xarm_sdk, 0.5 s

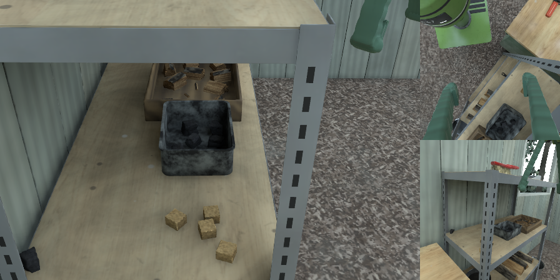R 442 218 377, 0 0 -100, 0 100 0, 140. Camera 187 848 605, 58 -59 -56, -71 -70 1
arm.set_servo_cartesian([442.3, 218.1, 376.6, -180.0, 0.0, 180.0])
arm.set_gripper_position(850)

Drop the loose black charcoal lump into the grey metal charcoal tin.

arm.set_servo_cartesian([442.2, 217.8, 362.1, -180.0, 0.0, 180.0])
